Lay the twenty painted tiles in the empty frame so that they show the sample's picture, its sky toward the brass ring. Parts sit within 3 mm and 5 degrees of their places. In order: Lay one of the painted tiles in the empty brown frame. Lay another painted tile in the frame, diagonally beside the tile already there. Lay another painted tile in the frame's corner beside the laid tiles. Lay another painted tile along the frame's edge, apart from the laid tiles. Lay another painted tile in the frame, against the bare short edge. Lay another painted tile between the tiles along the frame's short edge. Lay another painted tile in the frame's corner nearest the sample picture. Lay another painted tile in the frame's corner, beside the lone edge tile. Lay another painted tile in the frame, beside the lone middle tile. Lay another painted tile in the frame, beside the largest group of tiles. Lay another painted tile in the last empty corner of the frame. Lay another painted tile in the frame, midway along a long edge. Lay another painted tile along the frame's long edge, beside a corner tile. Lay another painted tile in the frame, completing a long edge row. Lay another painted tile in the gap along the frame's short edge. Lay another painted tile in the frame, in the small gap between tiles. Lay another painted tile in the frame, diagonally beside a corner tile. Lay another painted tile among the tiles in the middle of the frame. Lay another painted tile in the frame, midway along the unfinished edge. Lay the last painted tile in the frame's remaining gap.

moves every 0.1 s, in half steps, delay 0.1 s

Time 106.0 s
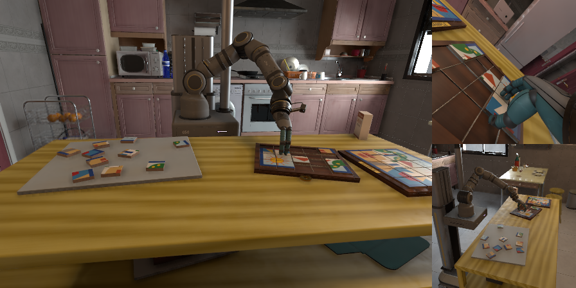C519 R553560416498599485482485403046t513510604i518567605m503568605e530481514

R496468498
R480464496i500502500
R455466489502502500500
R422470478504506500500
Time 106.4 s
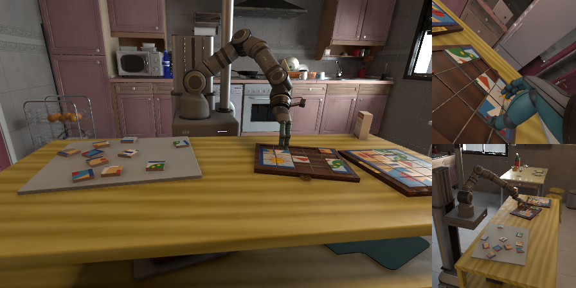C519 R550555416498599485482485403050t513508604i518571605m503570605e527477514

R397472464504508500500
R382482447504508500500m501501500
R375492435504508500500
R370498430504510500500
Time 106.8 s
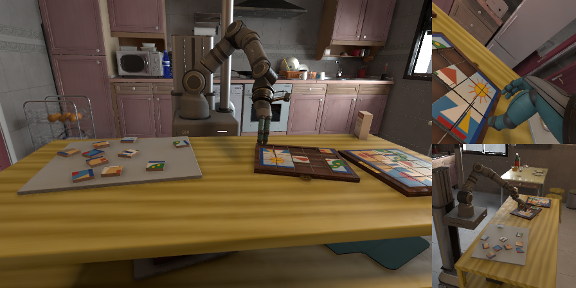C519 R530551407498599488477488403050t513508604i518571605m504571605e520471507

R368500432504508500500
R365498440504508498500
R362500448504508498500
R358500459504508498500
